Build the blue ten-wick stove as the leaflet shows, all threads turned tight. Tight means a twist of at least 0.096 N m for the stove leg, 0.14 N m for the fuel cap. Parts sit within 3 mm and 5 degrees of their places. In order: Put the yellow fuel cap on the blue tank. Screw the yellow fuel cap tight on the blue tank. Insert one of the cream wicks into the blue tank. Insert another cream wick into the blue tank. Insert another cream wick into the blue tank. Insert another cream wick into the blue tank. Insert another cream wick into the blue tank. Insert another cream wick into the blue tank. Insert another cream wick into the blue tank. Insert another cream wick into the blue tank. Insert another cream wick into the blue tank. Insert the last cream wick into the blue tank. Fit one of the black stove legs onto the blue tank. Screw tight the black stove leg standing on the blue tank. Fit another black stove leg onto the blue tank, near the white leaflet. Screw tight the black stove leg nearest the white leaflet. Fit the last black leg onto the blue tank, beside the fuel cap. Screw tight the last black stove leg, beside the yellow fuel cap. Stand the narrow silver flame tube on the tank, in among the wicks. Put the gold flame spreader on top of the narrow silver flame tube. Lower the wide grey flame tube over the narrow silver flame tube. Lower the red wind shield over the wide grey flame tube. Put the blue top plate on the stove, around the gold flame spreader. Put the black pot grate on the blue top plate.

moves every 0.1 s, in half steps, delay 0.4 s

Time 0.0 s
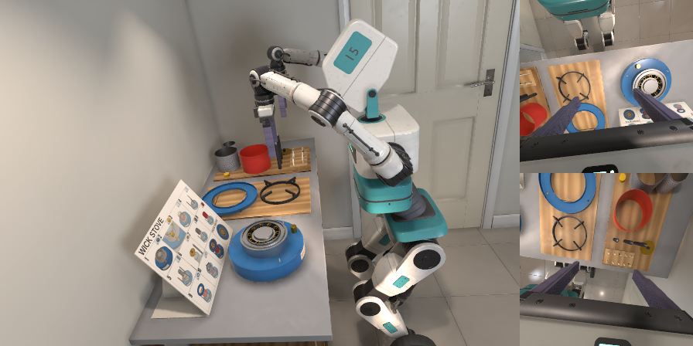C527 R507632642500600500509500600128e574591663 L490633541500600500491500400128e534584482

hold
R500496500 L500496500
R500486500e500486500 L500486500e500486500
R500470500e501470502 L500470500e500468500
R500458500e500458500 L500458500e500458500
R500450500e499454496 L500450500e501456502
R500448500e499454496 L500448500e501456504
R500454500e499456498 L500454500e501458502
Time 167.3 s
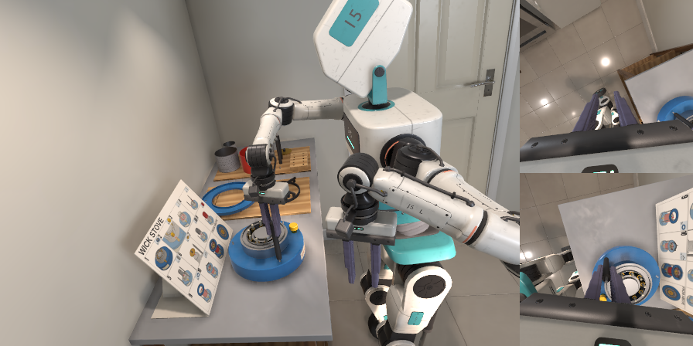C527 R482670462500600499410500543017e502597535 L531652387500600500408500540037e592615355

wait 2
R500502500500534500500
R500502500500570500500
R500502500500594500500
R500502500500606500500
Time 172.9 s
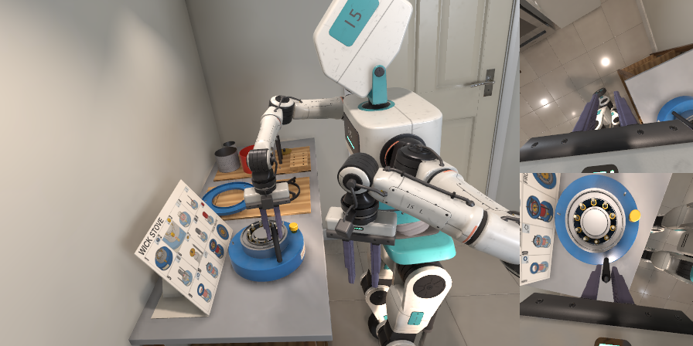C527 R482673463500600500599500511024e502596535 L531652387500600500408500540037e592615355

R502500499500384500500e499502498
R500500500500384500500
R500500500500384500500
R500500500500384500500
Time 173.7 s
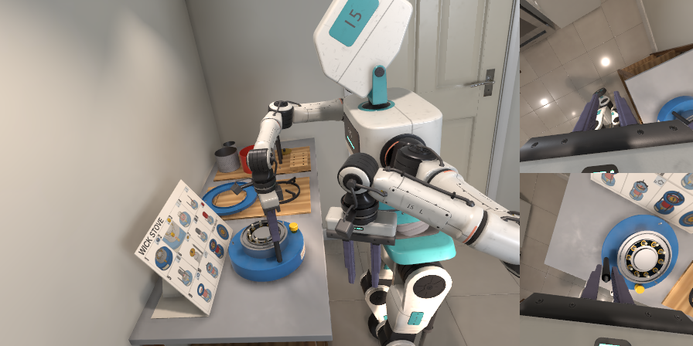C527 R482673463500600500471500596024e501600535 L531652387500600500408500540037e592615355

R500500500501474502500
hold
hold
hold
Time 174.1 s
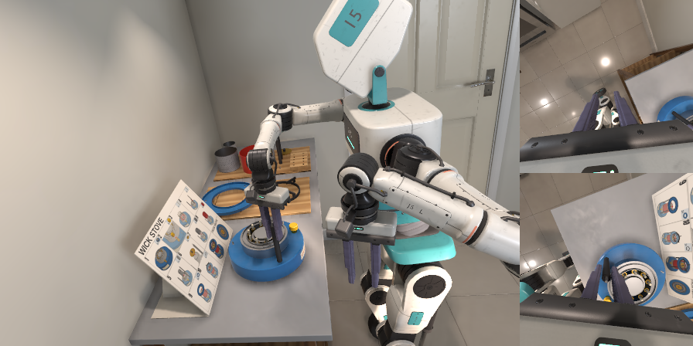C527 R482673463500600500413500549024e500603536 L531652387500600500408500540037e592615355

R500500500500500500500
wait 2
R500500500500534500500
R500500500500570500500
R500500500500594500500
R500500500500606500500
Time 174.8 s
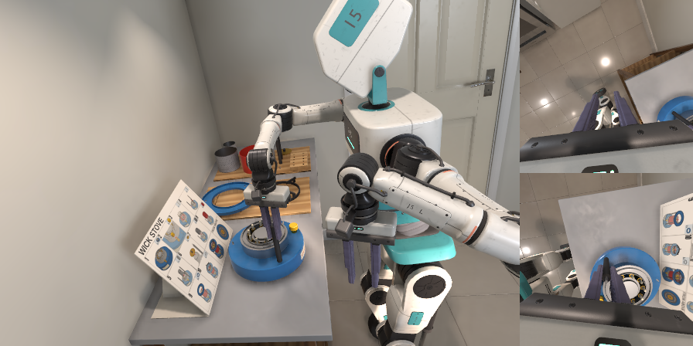C527 R482673463500600500408500538017e500603536 L531652387500600500408500540037e592615355

R500500500500612500500
R500500500500614500500
R500500500500614500500e503484497
R500500500500614500500
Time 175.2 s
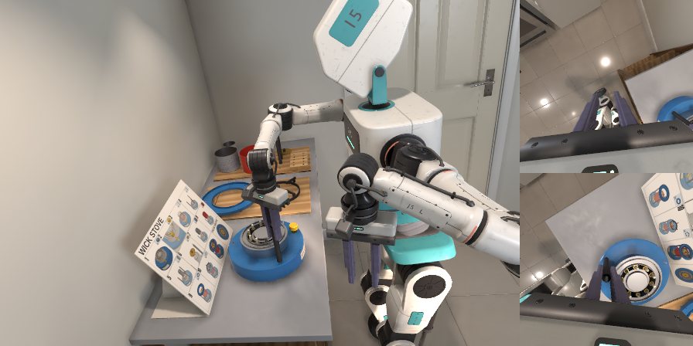C527 R482673463500600500433500574017e501602536 L531652387500600500408500540037e592615355

R500500500500614500500
R500500500500616500500
R500500500500616500500
R500500500500614500500
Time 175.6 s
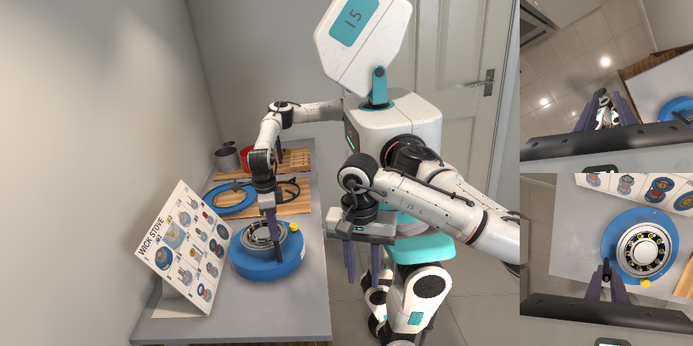C527 R482673463500600500511500599017e501600535 L531652387500600500408500540037e592615355

R500500500500614500500
R500500500500614500500
R500500500500614500500e505482496
R500500500500614500500
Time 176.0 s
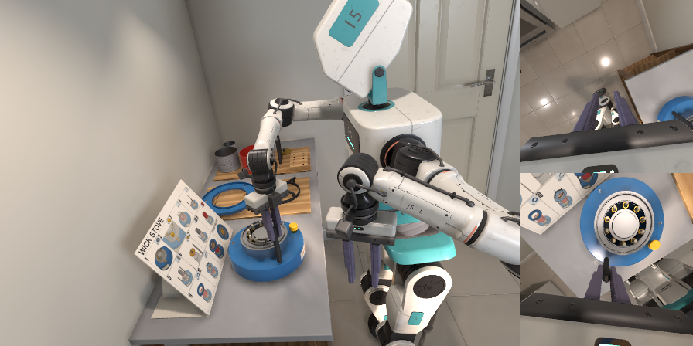C527 R482673463500600500583500556017e502597535 L531652387500600500408500540037e592615355

R500500500500614500500
R500500500500614500500
R500500500500616500500
R500500500500616500500
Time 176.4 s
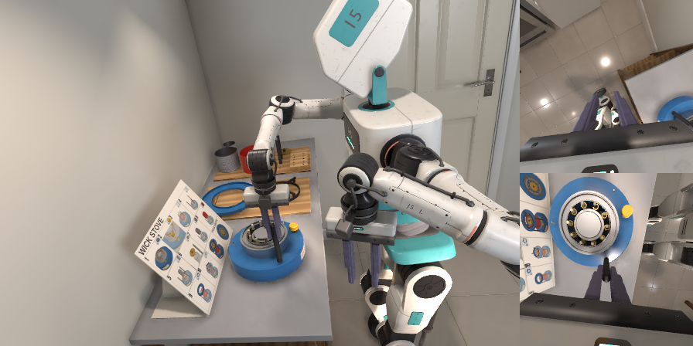C527 R482673463500600500593500463017e503594534 L531652387500600500408500540037e592615355

R500500500500614500500e510476492
R500500500500614500500
R502500499501614502500
R502500499500614500500
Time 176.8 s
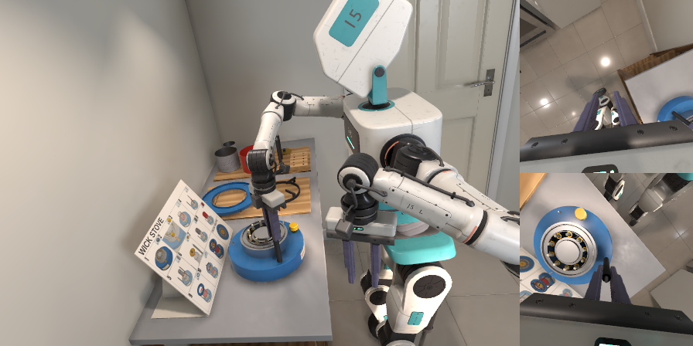C527 R482673463500600500532500405017e504590533 L531652387500600500408500540037e592615355

R500500500500614500500
R502500499500614500500
R500500500500614500500
R500500500500610500510
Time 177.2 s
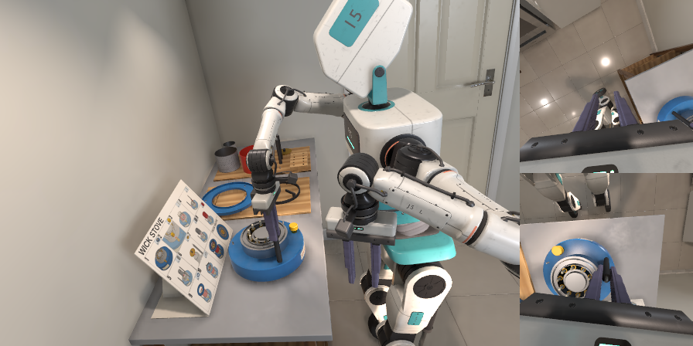C527 R482673463500600500459500409017e505586531 L531652387500600500408500540037e592615355

R500500500500584500507
R499500498500552500500
R499500498500524500500
R500500500501508502500
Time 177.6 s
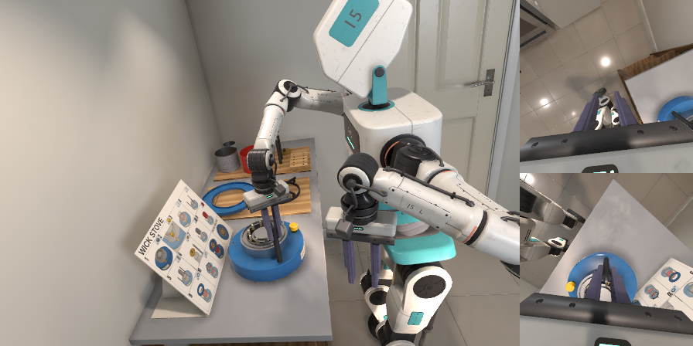C527 R482673463500600500402500481017e509581529 L531652387500600500408500540037e592615355

hold
hold
hold
hold
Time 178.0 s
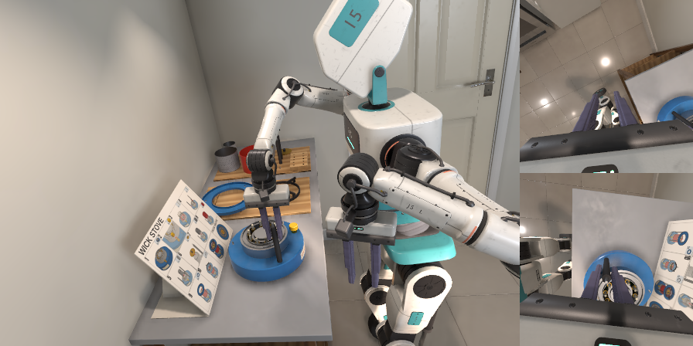C527 R482673463500600500401500515024e510580527 L531652387500600500408500540037e592615355

R500500500499466498500
R500500500499430498500
R498500501500406500500
R498500501501394502500
R500500500500388500500
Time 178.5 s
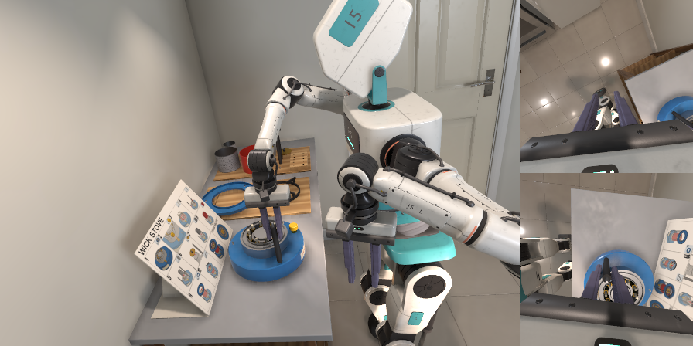C527 R482673463499600500401499516024e510579527 L531652387500600500408500540037e592615355

R500500500500386500500
R500500500500386500500
R500500500500386500500
R500500500500386500500
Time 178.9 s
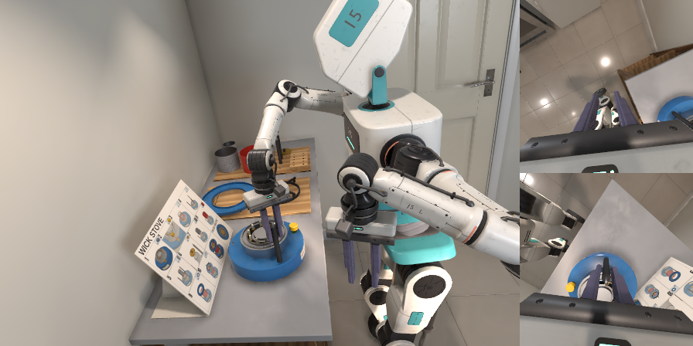C527 R482673463500600500412500453024e507583530 L531652387500600500408500540037e592615355

R500500500500386500500
R500500500500386500500
R500500500500386500500
R500500500500386500500
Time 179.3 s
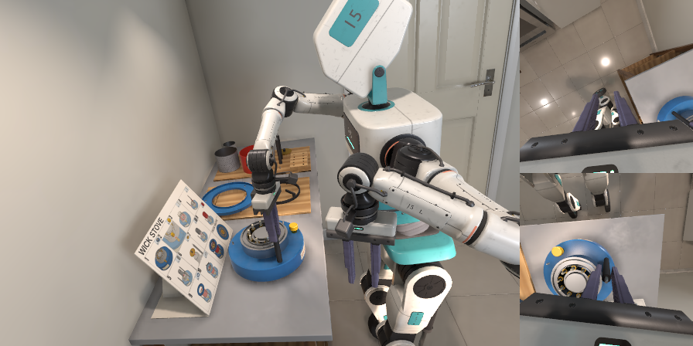C527 R482673463500600500478500402024e505588532 L531652387500600500408500540037e592615355

R500500500500386500500
R500500500500386500500
R500500500500384500500
R500500500500384500500
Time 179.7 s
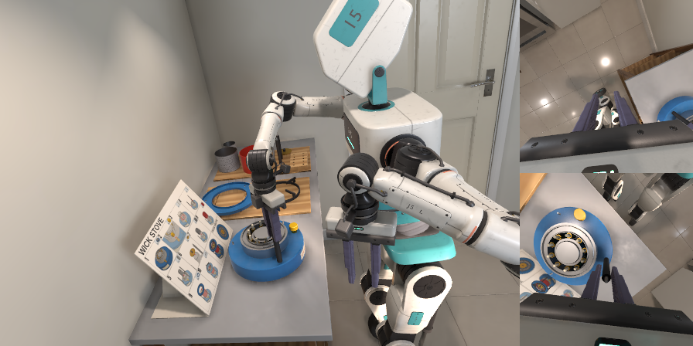C527 R482673463500600500568500427024e503594534 L531652387500600500408500540037e592615355

R500502500500386500500
R500500500500386500500
R500500500500386500500
R500500500500386500500
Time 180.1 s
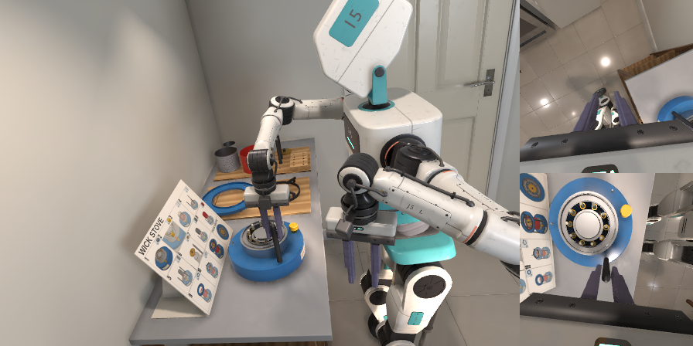C527 R482673463500600500600500493024e502596534 L531652387500600500408500540037e592615355

R500500500500386500500
R500500500500386500500e499502498
R502500499502386499500
R502500499500386500500
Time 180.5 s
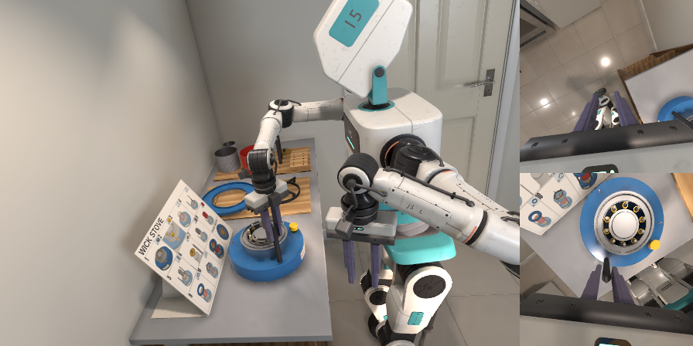C527 R482673463500600500570500571024e501599535 L531652387500600500408500540037e592615355

R500502500500386500500
R498500501501386502500
R500500500501390502484
R502500499500416500500
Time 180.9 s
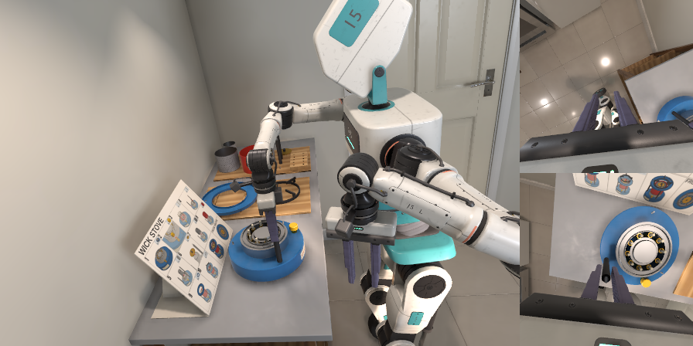C527 R482673463500600500492500600024e501601535 L531652387500600500408500540037e592615355

R500500500500446500500
R498500501500474500500
hold
hold
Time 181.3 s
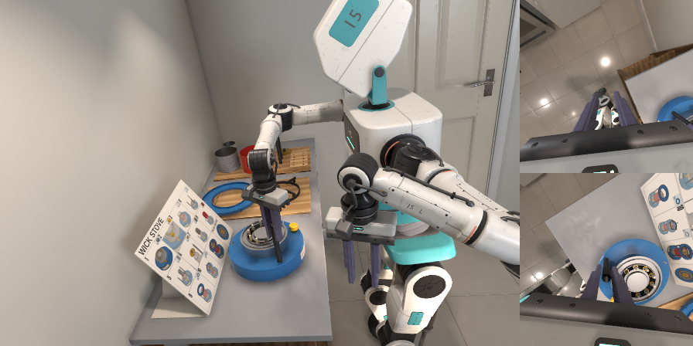C527 R482673463500600500420500560024e500603536 L531652387500600500408500540037e592615355

hold
hold
R500500500500534500500
R500500500500570500500
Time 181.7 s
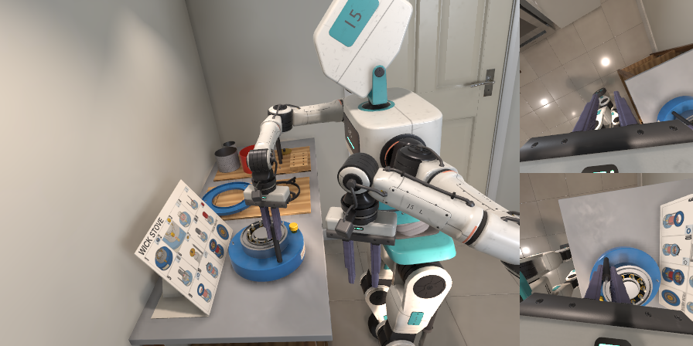C527 R482673463500600500408500538017e500603536 L531652387500600500408500540037e592615355

R500500500500592500500
R500500500500604500500
R500500500500612500500
R500500500500614500500
R500500500500614500500e502486495
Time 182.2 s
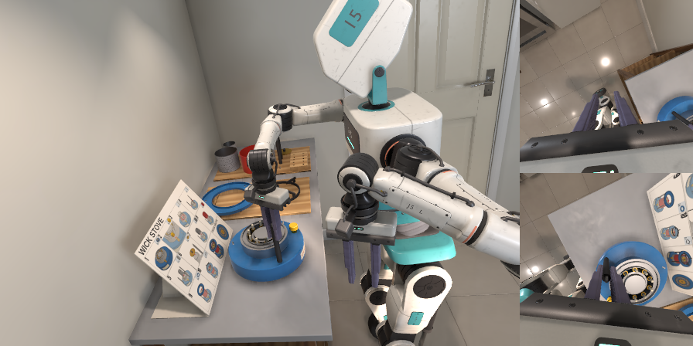C527 R482673463500600500432500574017e500603536 L531652387500600500408500540037e592615355

R500500500500614500500
R500500500500614500500
R500500500500614500500
R500500500500614500500
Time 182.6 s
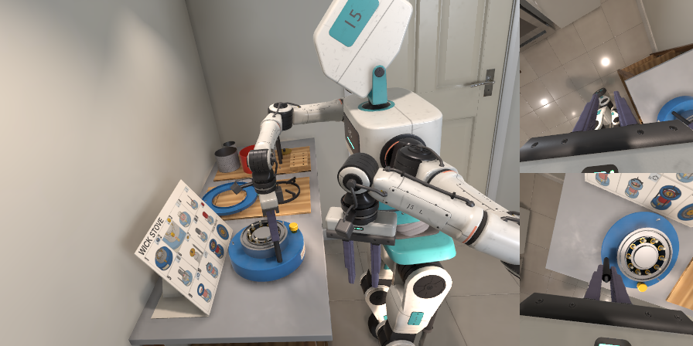C527 R482673463500600500511500599017e501601535 L531652387500600500408500540037e592615355

R500500500500612500500
R500500500500612500500
R500500500498614501500
R500500500498614501500e504480499
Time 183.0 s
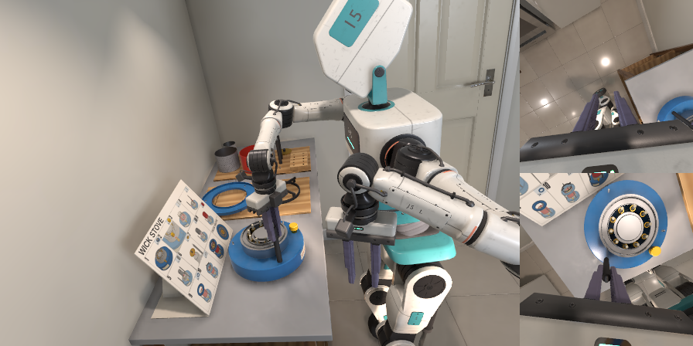C527 R482673463500600500582500557017e501598535 L531652387500600500408500540037e592615355

R500500500500614500500
R500500500500614500500
R500500500498614501500
R500500500501612502500
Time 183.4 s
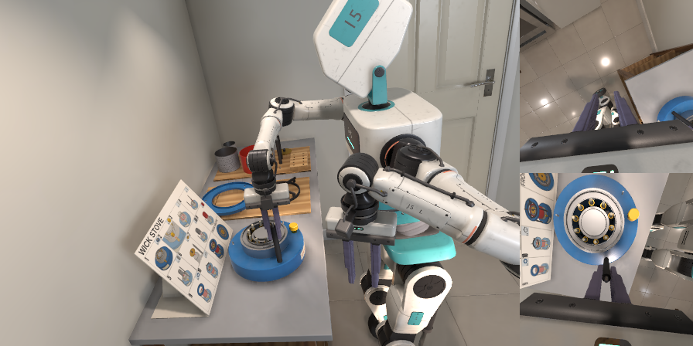C527 R482673463500600500599500486017e502597534 L531652387500600500408500540037e592615355

R500500500501612502500
R500500500501614502500
R500500500501614502500
R500500500501614502500e511474489
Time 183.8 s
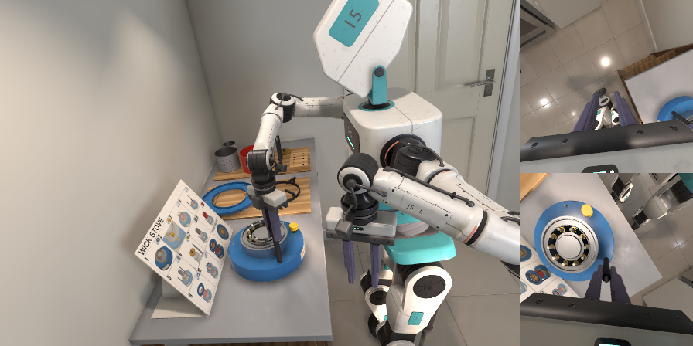C527 R482674463500600500546500411017e503592533 L531652387500600500408500540037e592615355

R500500500501614502500
R500500500501612502500
R500500500500612500500
R500500500500614500500
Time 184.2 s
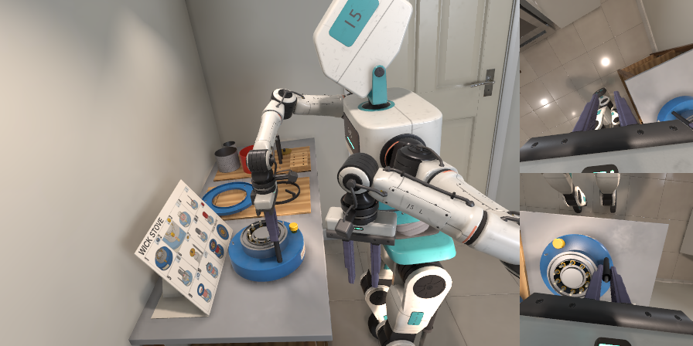C527 R482674463500600500463500407017e505588532 L531652387500600500408500540037e592615355

R500500500501608502510
R500500500500582500507
R500500500500552500500
R500500500501526502500
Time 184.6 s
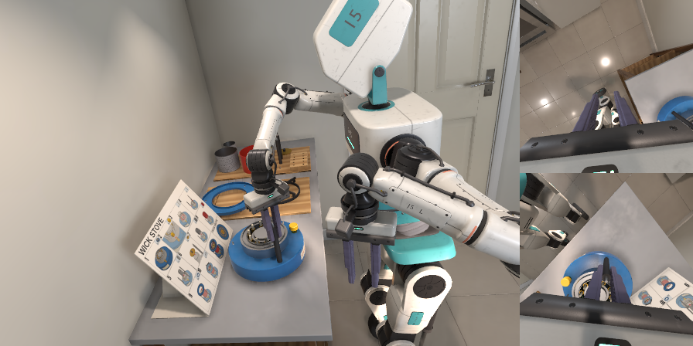C527 R482674463500600500406500467017e507584530 L531652387500600500408500540037e592615355

hold
R500500500
hold
hold
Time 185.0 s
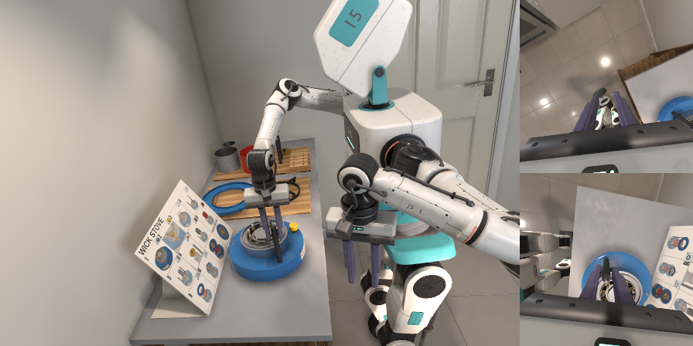C527 R482674463500600500400500510027e508581529 L531652387500600500408500540037e592615355

hold
R500500500502466499500
R500500500502432499500
R500500500500408500500
R500500500500394500500
R500500500500388500500
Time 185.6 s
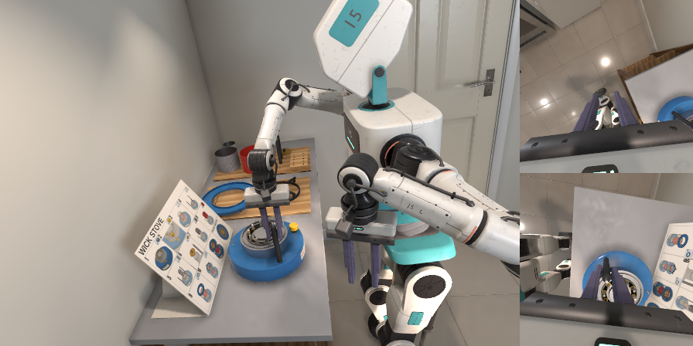C527 R482674463500600500401500511024e508581529 L531652387500600500408500540037e592615355

R500500500500388500500
R500500500500386500500
R500500500500386500500
R500500500500388500500
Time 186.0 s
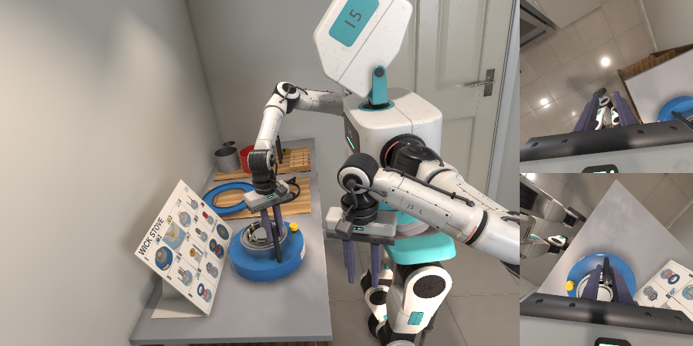C527 R482674463500600500420500440024e506586531 L531652387500600500408500540037e592615355

R500500500500388500500
R500502500500386500500
R498500501500386500500
R500500500500386500500
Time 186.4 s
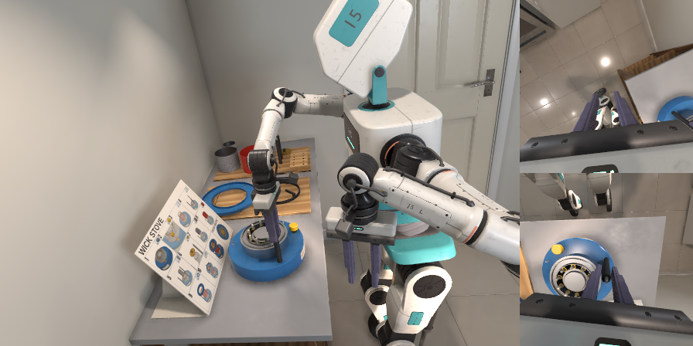C527 R482674463500600500482500402024e504589533 L531652387500600500408500540037e592615355

R500500500500386500500
R500500500500388500500
R500500500500388500500e498506501
R500500500500386500500
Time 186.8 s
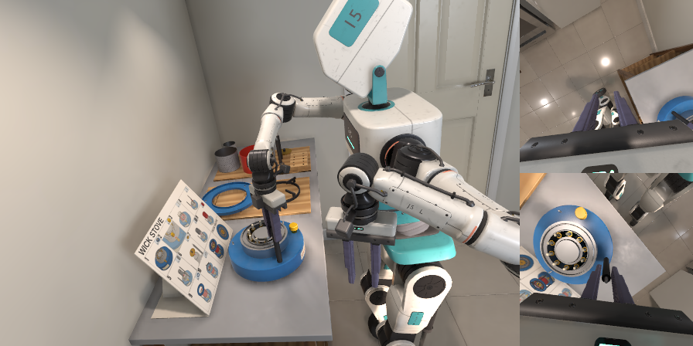C527 R482674463500600500570500429024e502595534 L531652387500600500408500540037e592615355

R500500500500386500500
R500500500500386500500
R500500500501386502500
R500502500501388502500
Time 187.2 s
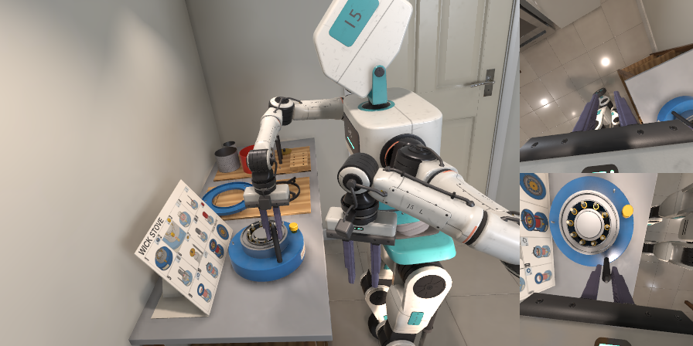C527 R482674463500600500600500495024e502596535 L531652387500600500408500540037e592615355

R502500499502388499500
R500500500502386499500
R500500500500386500500
R500500500500386500500
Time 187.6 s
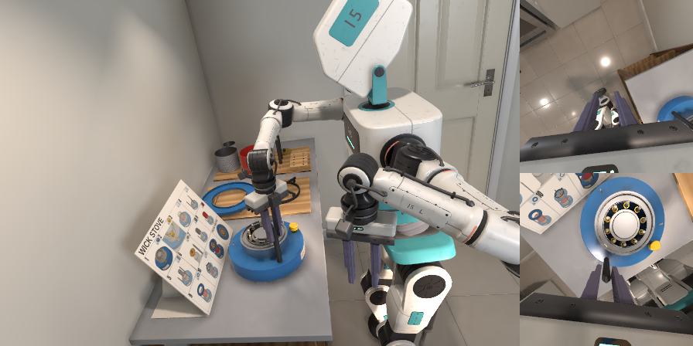C527 R482674463500600500569500573024e501599535 L531652387500600500408500540037e592615355

R500500500500386500500
R500500500502388499500
R500500500500392500483
R500500500500416500500
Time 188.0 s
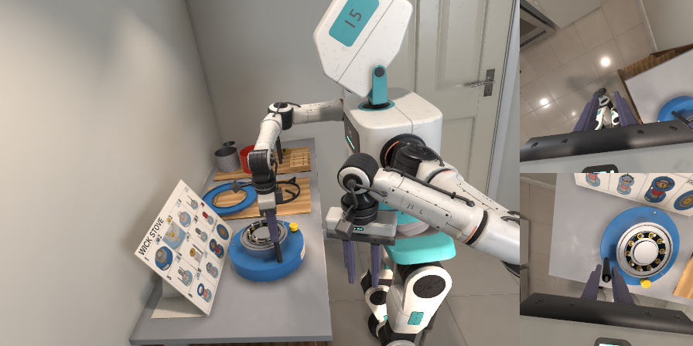C527 R482674463500600500491500600024e501602536 L531652387500600500408500540037e592615355

R500500500501448502500
R500500500501476502500
R500500500500492500500
hold
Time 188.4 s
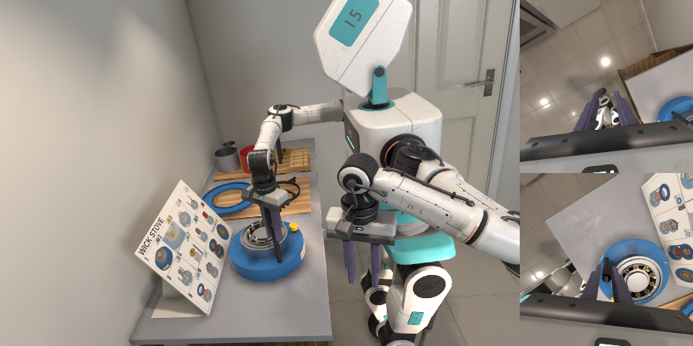C527 R482674463500600500420500560024e500604536 L531652387500600500408500540037e592615355

hold
hold
hold
R500500500500534500500
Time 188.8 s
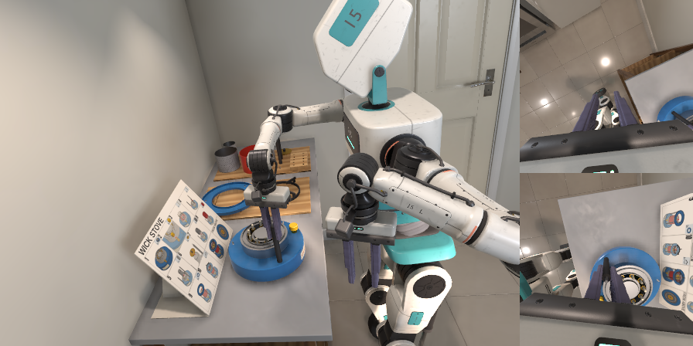C527 R482674463500600500408500538017e500604536 L531652387500600500408500540037e592615355

R500500500500570500500
R500500500500592500500
R500500500500604500500e502488499
R500500500500612500500
R500500500500614500500
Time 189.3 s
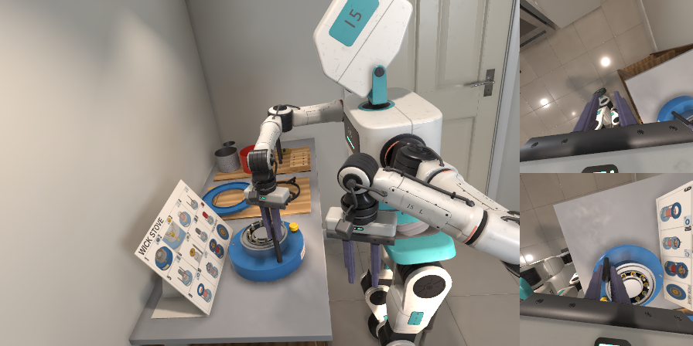C527 R482674463500600500420500560017e500604536 L531652387500600500408500540037e592615355

R500500500500614500500
R500500500500614500500
R500500500500614500500
R500500500500614500500
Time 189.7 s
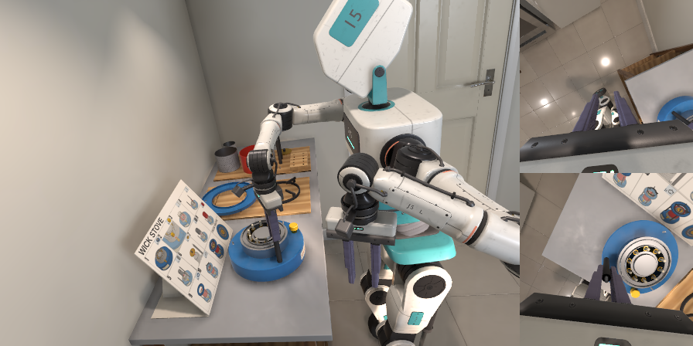C527 R482674463500600500489500599017e501601535 L531652387500600500408500540037e592615355

R500500500500612500500
R500500500500612500500e504484499
R500500500500614500500
R500500500500614500500
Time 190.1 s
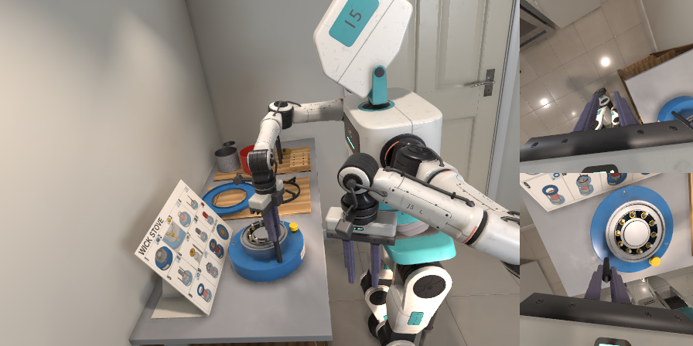C527 R482674463500600500568500573017e501600535 L531652387500600500408500540037e592615355

R500500500500614500500
R500500500500614500500
R500500500500614500500
R500500500500614500500
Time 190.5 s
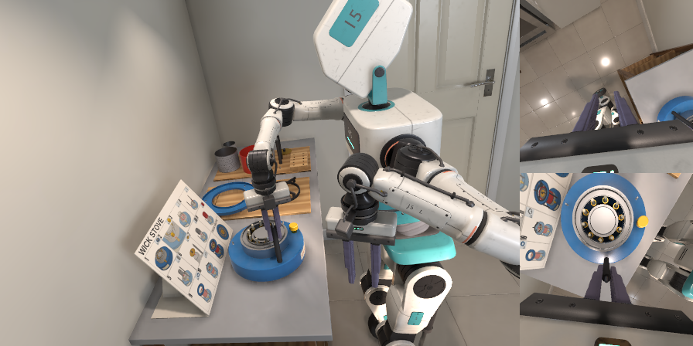C527 R482674463500600500600500497017e502597535 L531652387500600500408500540037e592615355

R500500500500612500500e507478495
R500500500500612500500
R500500500500614500500
R500500500500614500500
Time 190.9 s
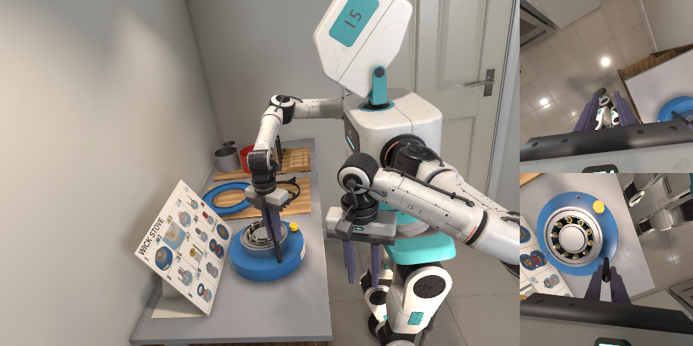C527 R482674463500600500571500430017e502595534 L531652387500600500408500540037e592615355

R500500500500614500500
R502500499500614500500
R502500499500612500500
R500500500500612500500
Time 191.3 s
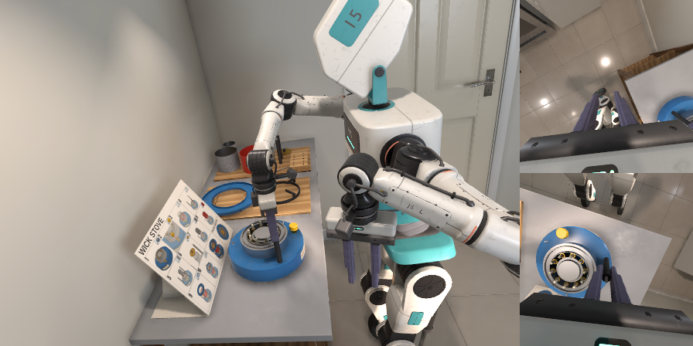C527 R482674463500600500483500401017e504590533 L531652387500600500408500540037e592615355

R500500500500614500500
R500500500500608500510
R500500500500582500507
R500500500500552500500
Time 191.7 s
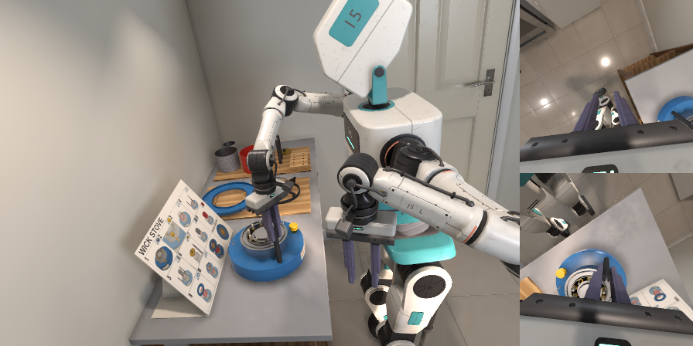C527 R482674463500600500421500439017e505587531 L531652387500600500408500540037e592615355

R500500500500526500500
hold
hold
hold
